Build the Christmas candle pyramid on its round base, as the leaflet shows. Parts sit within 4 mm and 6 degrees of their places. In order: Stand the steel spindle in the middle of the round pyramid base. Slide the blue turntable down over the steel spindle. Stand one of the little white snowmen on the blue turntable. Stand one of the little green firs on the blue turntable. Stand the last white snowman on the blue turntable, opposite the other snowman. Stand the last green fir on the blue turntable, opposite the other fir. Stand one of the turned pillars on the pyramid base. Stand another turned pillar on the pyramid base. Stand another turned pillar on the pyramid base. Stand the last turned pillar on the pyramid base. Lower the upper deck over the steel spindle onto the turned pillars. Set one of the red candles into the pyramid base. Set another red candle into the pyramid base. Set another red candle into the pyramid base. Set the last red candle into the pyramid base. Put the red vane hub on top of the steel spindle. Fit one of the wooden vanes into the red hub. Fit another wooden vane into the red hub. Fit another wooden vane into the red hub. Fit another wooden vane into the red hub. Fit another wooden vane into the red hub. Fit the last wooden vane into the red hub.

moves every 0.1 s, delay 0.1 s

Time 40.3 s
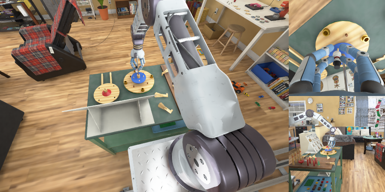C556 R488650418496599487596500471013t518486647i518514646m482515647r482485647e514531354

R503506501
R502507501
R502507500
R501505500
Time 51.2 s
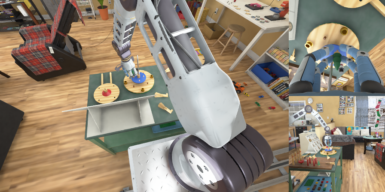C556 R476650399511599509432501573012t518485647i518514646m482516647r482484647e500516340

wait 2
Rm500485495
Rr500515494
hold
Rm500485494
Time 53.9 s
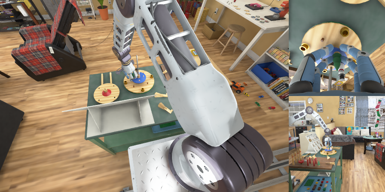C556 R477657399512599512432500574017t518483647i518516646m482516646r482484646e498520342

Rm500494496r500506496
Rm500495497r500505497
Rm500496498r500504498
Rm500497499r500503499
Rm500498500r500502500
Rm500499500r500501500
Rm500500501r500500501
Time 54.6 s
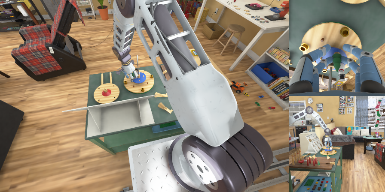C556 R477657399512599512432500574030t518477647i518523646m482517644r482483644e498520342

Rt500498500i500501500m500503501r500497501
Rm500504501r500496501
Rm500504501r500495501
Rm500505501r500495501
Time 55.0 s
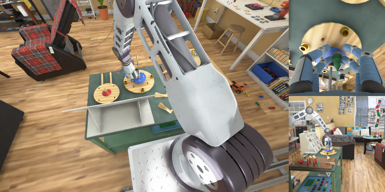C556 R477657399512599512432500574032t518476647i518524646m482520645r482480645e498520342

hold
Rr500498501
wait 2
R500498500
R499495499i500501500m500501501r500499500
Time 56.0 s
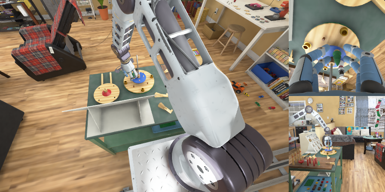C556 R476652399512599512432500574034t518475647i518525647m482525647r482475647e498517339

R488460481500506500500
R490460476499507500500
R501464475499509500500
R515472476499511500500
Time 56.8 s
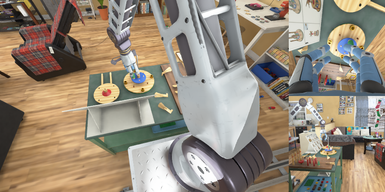C556 R482626382514599508450500587034t518475647i518525647m482525647r482475647e507493323

R561499489499510500500
R561499488500510500500
R561500489500510500500
R561500490500510500500
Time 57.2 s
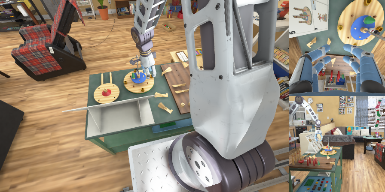C556 R508625377514599506465500594034t518475647i518525647m482525647r482475647e521487321

R560500490500510500500
R561500489499510499500
R561500489499510499500
R561500489500510500500
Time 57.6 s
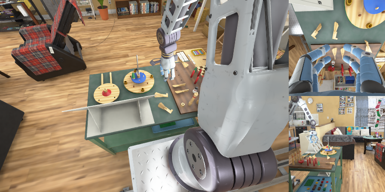C556 R534625372514599504479499598034t518475647i518525647m482525647r482475647e536483320

R561500489500510500500
R561501490500510499500
R560503492500511499500
R558508494500511500500
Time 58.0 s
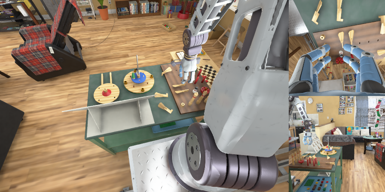C556 R561626367514599501495500600034t518475647i518525647m482525647r482475647e550482318

R551517500500512500500
R542525507500512499500
R527534516500512499500
R513539522500511500500
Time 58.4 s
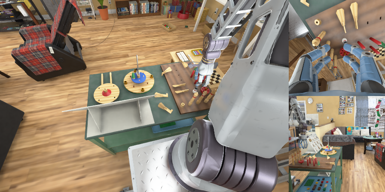C556 R585631366514599498512500599034t518475647i518525647m482525647r482475647e564488323

R503539523500509500500
R498533519500506500500
R496521513501504500500
R497511507
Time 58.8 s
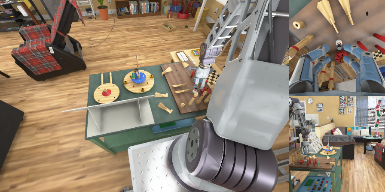C556 R590649375513599495528501596034t518475647i518525647m482525647r482475647e569502337

R499504503
hold
hold
hold
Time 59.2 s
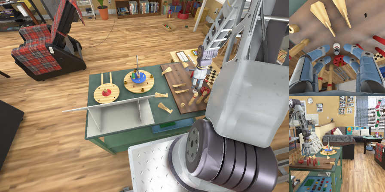C556 R589652377513599496529500596034t518475647i518525647m482525647r482475647e569505339

hold
R500503500
R499508500
R499515500
R499520500
R499522500
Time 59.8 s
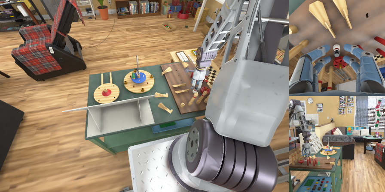C556 R589654377513599496530500596034t518475647i518525647m482525647r482475647e569507341

R500521500t500502500i500498500m500497500r500502500
R500516499t500505500i500495500m500494500r500505500
R500509499t500505500r500505500
R500503500t500501500i500499500m500498500r500501500
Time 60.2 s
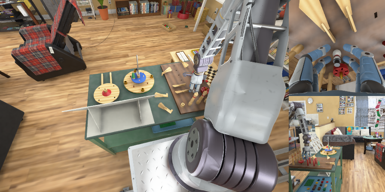C556 R589664377513599496529500596030t518477647i518523647m482523647r482476647e570514345

Rt500504499i500494498m500493498r500507498
Rt500501500i500499500m500499500r500502500
Rt500505500i500496500m500496500r500504500
Ri500497501r500503501
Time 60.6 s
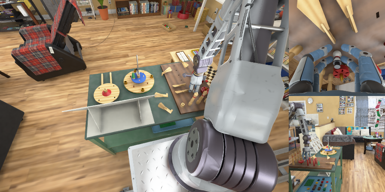C556 R589665377513599496529500596021t518482646i518518646m482517646r482482646e570515346

Rm500497500r500504500
Ri500498499m500496499r500503499
Rt500504498i500494497m500492497r500507497
Rt500506498i500492497m500490496r500509497
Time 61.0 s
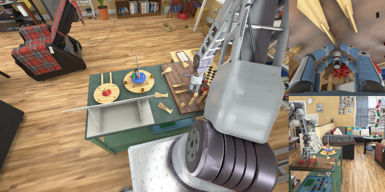C556 R589665377513599496529500596015t518485646i518516646m482516647r482484647e570515346

Rt500505498m500490496r500509497
hold
Rt500496502i500505503m500500501r500501501
hold
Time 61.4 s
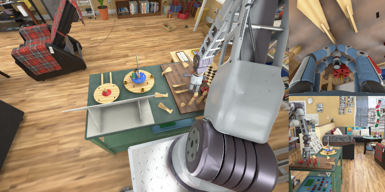C556 R589665377513599496529500596003t518490644i518509644m482514646r482485646e570515346

hold
R500499500
R500498500r500502499
R500493500m500498499
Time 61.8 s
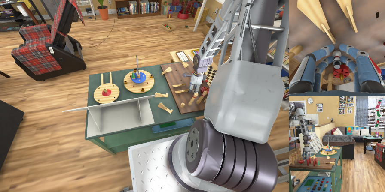C556 R589664377513599496529500596012t518486646i518514647m482516647r482484647e570515346

R500488500r500503499
R499483500m500497499
R496480500499498500500r500503499
R486479502499493500500
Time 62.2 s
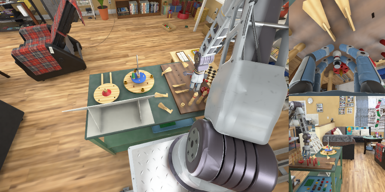C556 R589660377513599496529500596012t518486646i518514647m482516647r482485647e570511343

R475482503500487500500m500497499
R460487505500479500500m500496499
R449491506500472500500r500503499
R442493507500468500500
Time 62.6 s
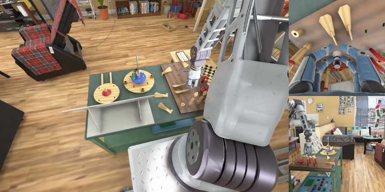C556 R581652378514599498515500599012t518486646i518514647m482516647r482485647e561504340

R440494508500467500500m500496498r500504498
R438495508500467500500
R438495507500467500500
R438495507500467500500m500496499
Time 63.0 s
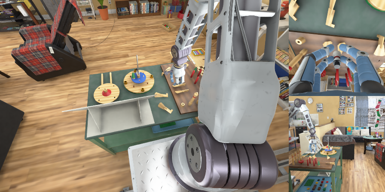C556 R552649382513599505462500592012t518486646i518514647m482515647r482485647e544501340

R438496508500467501500r500504499
R439495508500467501500m500495499
R440495508500467500500
R439495508500467500500r500505499
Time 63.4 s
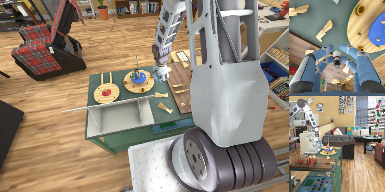C556 R528647385510599510426500567012t518486646i518514647m482515647r482485646e528500338

R441496507500468501500
R449500506500472501500
R459504505500477500500m500495498
R473508503500485500500
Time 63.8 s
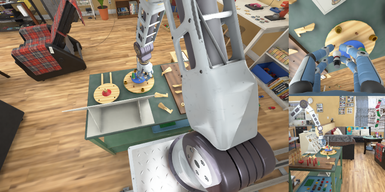C556 R502645389504599514403500524012t518486646i518514647m482515647r482485647e515502336

R485510502500492501500r500506498
R494508502500497501500
R499505500
hold
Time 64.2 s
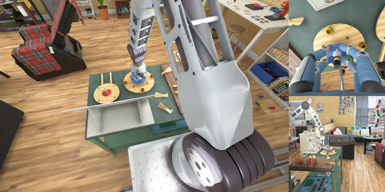C556 R492649390501599514400500505012t518486646i518514647m482515647r482485647e510506337

hold
R500500500
Rm500494498
Rr500507497
hold
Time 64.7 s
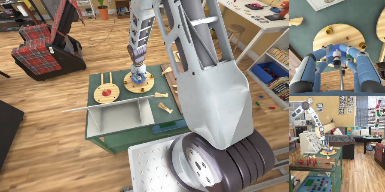C556 R491650390501599514400500504012t518486646i518514647m482515647r482485647e510506337

hold
R500501501499499499500
R499503502498499498500
R499506501498500498500
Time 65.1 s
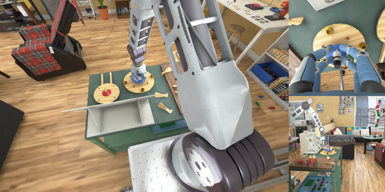C556 R492650390501599513400501504012t518486646i518514647m482515647r482485646e510506338

R499507501
R500506500r500507498
R500504500
hold
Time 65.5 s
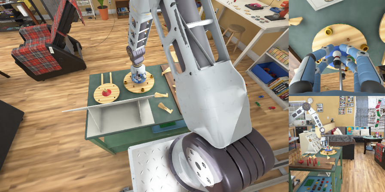C556 R491653390503599512400502504012t518486646i518514647m482515647r482485646e509509339

R500501500
hold
Rm500493498
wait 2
R500502500
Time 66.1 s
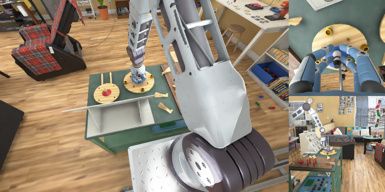C556 R491653390503599512400502504012t518486646i518514647m482515647r482485647e509509339

R500504500
R500505500
R500504500t500498500i500502500m500495498r500506498
Rt500494500i500505500m500499498r500502498
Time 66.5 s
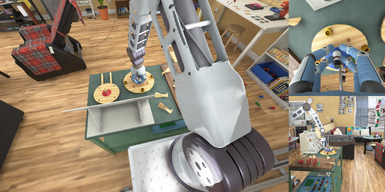C556 R491655390503599512400502504012t518486646i518514647m482515647r482485647e509510340

R500501500t500492500i500508500m500503498r500497498
Rm500504498r500496498
Rm500504499r500495499
Rm500505501r500495501
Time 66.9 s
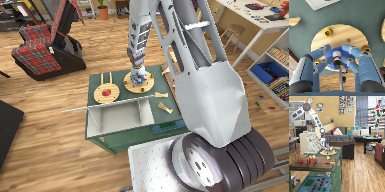C556 R491655390503599512400502504026t518479647i518521647m482517645r482483645e509511340

Rr500496502
hold
Rm500501501
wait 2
R500498500
R500495499t500498500i500502500m500502500r500498500
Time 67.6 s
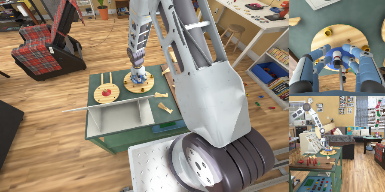C556 R491655390503599512400502504029t518478647i518522647m482522647r482478647e509511340

R500488497t500496500i500504500m500504500r500496500
R500482494500501500500
R502478487500505500500i500502500m500502500r500498500
R505478479499510500500
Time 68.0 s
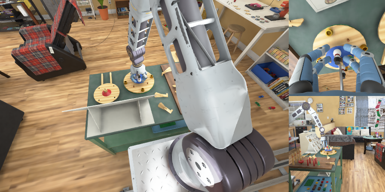C556 R491650389503599512400502504035t518474647i518525647m482525647r482475647e509507337

R512482475500516500500
R520488476500521500500
R533493486500523500500
R543497500500523500500
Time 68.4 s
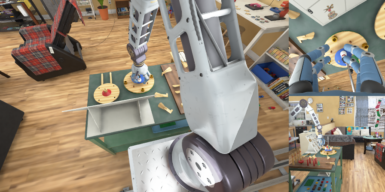C556 R495643380505599511403502523036t518474647i518526647m482526647r482474647e512498330

R551500512500523500500
R555500519500522500500
R557500522500522500500
R558500522500522500500
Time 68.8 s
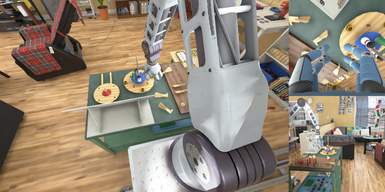C556 R518642383508599509419502558036t518474647i518526647m482526647r482474647e524496333

R558500522500521499500
R557500522500521499500
R557500523501522499500
R557500522501522499500
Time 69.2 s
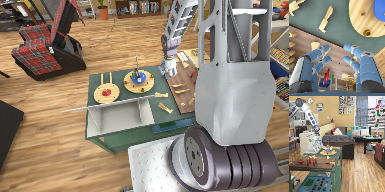C556 R540642391511599506438502579036t518474647i518526647m482526647r482474647e539499338

R557499522501522499500
R557500522501521500500
R557500522501521500500
R558500522500522499500
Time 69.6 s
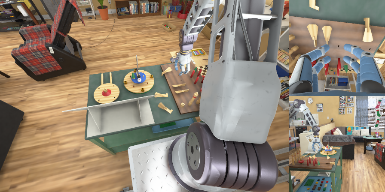C556 R565642401513599503468501595036t518474647i518526647m482526647r482474647e554505342

R557500523500522499500
R556500523501521499500
R553501523501521499500
R546503524500522499500
